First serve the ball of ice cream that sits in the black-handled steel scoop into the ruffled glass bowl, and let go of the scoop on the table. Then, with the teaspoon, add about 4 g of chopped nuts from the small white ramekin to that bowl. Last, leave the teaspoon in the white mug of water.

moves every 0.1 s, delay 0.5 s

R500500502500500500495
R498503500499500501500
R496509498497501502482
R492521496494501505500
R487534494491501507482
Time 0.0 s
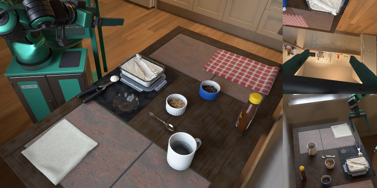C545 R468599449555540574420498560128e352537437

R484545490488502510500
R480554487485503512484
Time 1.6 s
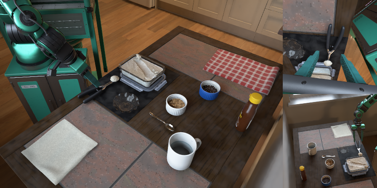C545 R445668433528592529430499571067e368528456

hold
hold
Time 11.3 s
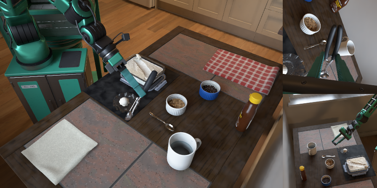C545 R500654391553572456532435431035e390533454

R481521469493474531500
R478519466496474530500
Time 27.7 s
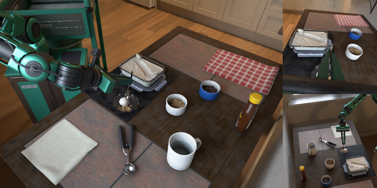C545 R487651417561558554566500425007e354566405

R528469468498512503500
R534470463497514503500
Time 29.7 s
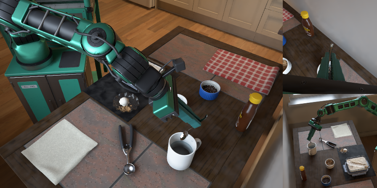C545 R539635350568573496494500400007e406573412

R498507502
R497516502
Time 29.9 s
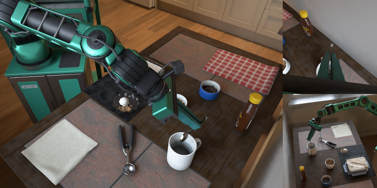C545 R539636350568573496494500400007e406574412

R497528501500500499500
R497536501
R497541501500500498500e496528480
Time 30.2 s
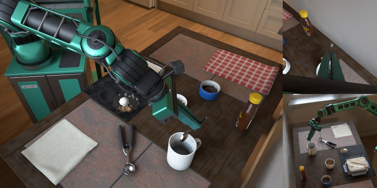C545 R539636350568573496494500400007e406574412

R497539502e497529480
R497532502
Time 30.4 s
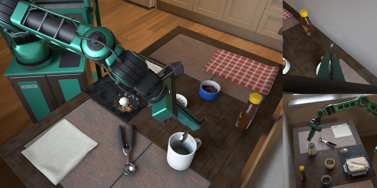C545 R538640350568573496494500400007e405574411

R499522502
R499514501
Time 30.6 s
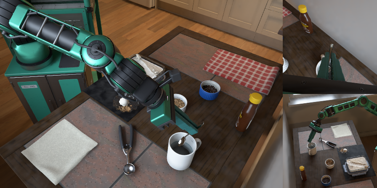C545 R538649350568573496494500400007e404576409

R500509502
hold
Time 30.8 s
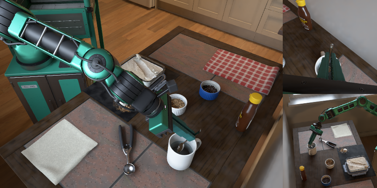C545 R538657350569572496494500400007e402580406

hold
hold
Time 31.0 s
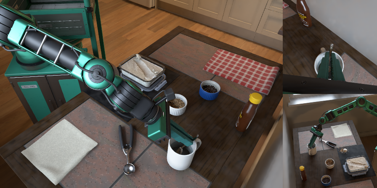C545 R537662350569572496494500400007e402582404

hold
R500499501500500500513
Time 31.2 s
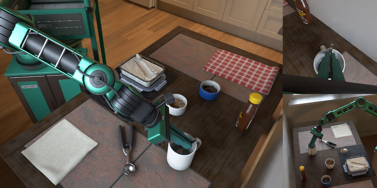C545 R537663350569572496494500400007e402583404

hold
hold
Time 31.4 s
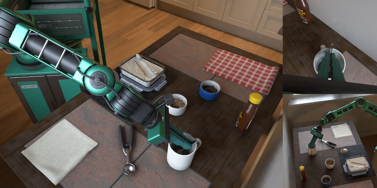C545 R537663350569572496494500400007e402583404

hold
hold
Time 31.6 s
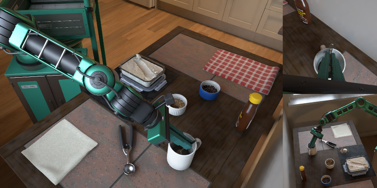C545 R537663350569572496494500400007e402583404

hold
R499498502
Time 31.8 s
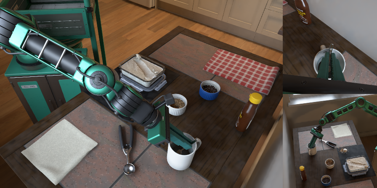C545 R537663350569572496494500400007e402583404

R496495502
R492490502
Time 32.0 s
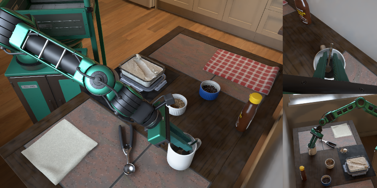C545 R537663350569572496494500400020e402583404

R487482501
R483476502500500500517
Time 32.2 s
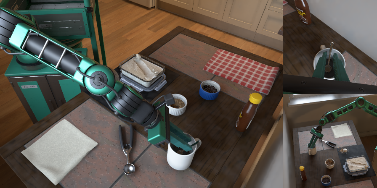C545 R537663350569572496494500400020e402583404

R480470502
R481466502500500500540
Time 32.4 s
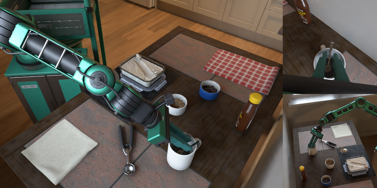C545 R536662350569572496494500400020e402582404

R482462502500500500540
R484462503500500500540
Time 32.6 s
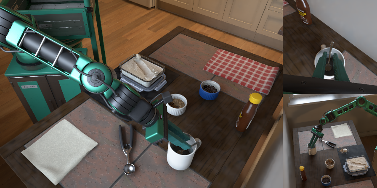C545 R535660350569572496494500400020e399580404

R487469502500500500537
R491479501
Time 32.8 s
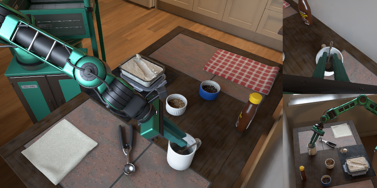C545 R530654350569572496494500400020e395575406

R495489501
hold
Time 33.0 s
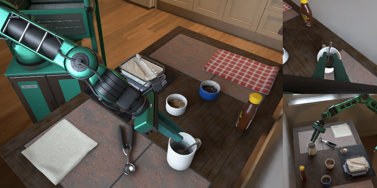C545 R526644351569572495494500400058e391570407

hold
hold
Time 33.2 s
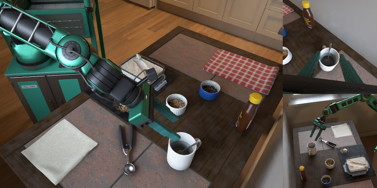C545 R523638351569572495493500400074e389566409

hold
hold
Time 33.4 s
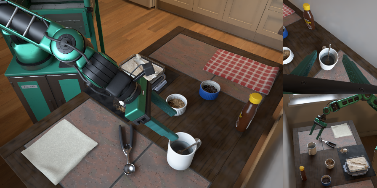C545 R522637351569572495493500400080e388565410

hold
hold
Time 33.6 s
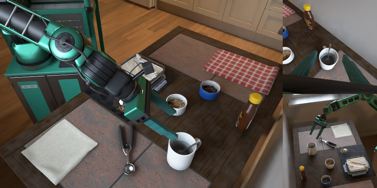C545 R522637351569572496494500400080e388565410

hold
hold
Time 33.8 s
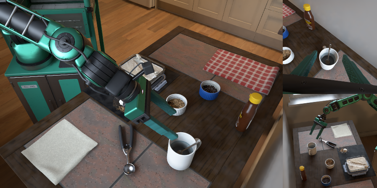C545 R522637351569572496494500400080e388565410

hold
hold
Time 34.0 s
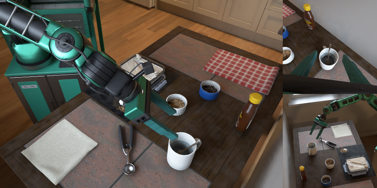C545 R522637351569572496494500400080e388565410

hold
hold
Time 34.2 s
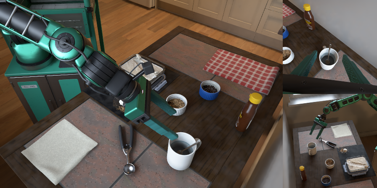C545 R522637351569572496494500400080e388565410

hold
hold
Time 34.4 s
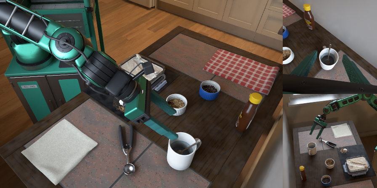C545 R522637351569572496494500400080e388565410

hold
hold
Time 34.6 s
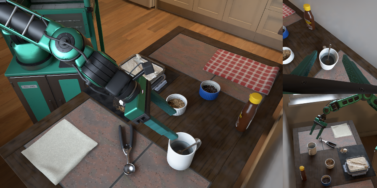C545 R522637351569572496494500400080e388565410

hold
hold
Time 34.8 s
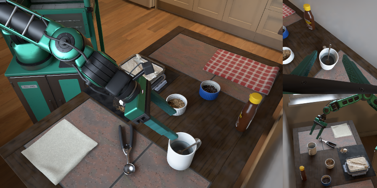C545 R522637351569572496494500400080e388565410

hold
hold
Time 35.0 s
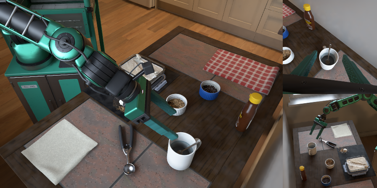C545 R522637351569572496494500400080e388565410

done
